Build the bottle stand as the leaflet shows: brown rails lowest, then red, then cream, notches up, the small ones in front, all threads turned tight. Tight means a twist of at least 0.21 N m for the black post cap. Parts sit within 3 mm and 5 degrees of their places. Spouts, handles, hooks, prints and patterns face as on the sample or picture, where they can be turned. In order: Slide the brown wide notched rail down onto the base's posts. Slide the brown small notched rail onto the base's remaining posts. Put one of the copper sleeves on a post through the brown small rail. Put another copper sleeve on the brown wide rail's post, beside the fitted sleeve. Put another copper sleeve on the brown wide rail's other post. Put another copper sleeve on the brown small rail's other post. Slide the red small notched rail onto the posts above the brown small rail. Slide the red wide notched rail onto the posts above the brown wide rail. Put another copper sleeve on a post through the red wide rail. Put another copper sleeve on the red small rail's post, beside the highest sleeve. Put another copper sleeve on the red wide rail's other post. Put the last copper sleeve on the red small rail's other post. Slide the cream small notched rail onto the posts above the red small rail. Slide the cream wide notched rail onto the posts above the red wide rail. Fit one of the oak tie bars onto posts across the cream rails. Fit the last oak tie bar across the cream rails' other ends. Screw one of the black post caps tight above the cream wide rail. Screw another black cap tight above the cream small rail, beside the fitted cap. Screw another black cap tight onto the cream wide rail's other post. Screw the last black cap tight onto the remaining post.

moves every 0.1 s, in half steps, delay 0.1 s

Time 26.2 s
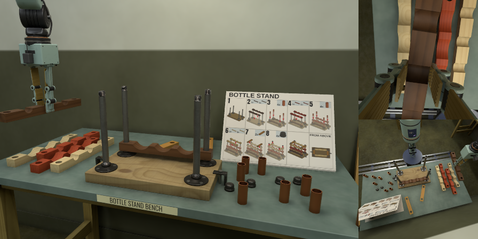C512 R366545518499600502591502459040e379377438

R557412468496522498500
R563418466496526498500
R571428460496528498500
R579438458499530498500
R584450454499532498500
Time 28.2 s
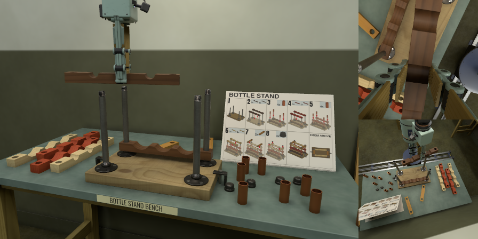C512 R458513466499600501494501400040e431339394

R581504456497528497500
R566506466497524497500
R543506477499516496500
R525506487499508496500
R511504494
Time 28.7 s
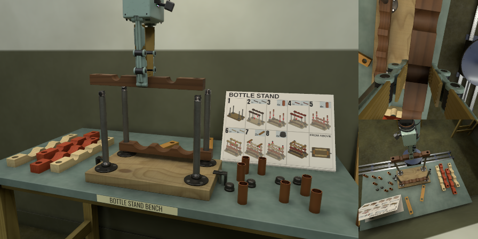C512 R475514456499600501473501404040e442338389

hold
hold
hold
R500512500
R498524501
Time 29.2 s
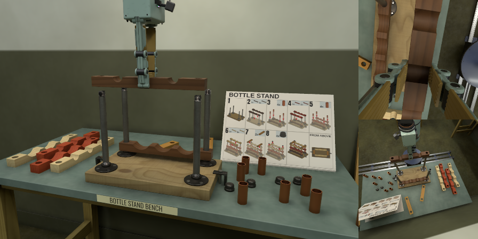C512 R476515456501600500472500404040e442339389

R498526501
R499516498
hold
hold
hold
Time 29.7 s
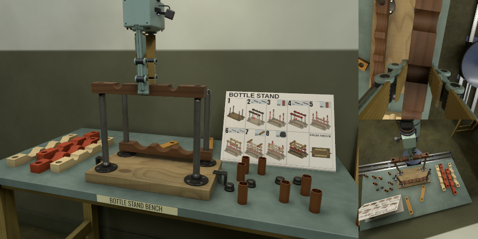C512 R475520456501600500472500404040e444341392

hold
hold
R501512502
R500528500
R500554500
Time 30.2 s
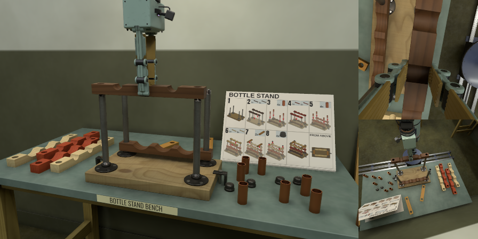C512 R475522456501600500472500404040e444341393

R499574498
R500588500
R500594500
R500594500
R500594500
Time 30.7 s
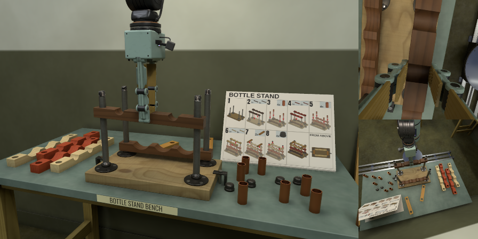C512 R475544456500600499472500404040e450353406

R499594498
R499594498
R500588500
R502580499
R502568496502500499500
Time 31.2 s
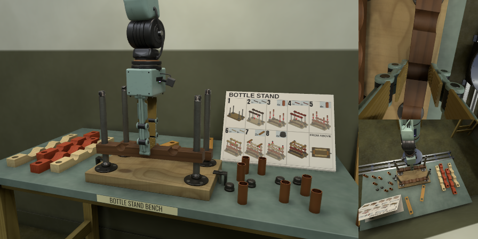C512 R476570456501600499471500404040e458371422

R497554500
R498536501
R500520500500500500515
R499516498
hold
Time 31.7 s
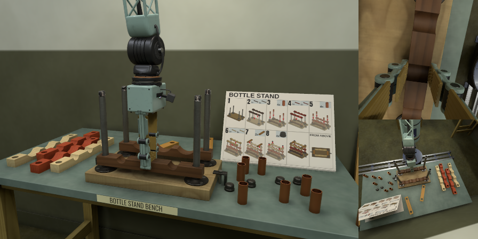C512 R476580456500600499472499404042e462381429

hold
hold
R501500502
hold
hold
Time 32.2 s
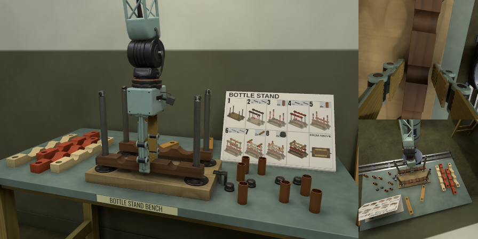C512 R475581456500600500472500404055e462382429

R500484500
R500466500
R502438499
R503416500
R507398496
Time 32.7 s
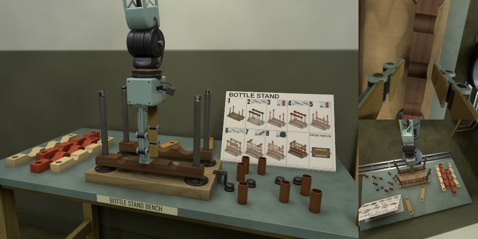C512 R476569456500600500472500404055e459372422

R513394494
R521396491
R527396488
R537400488
R544402484
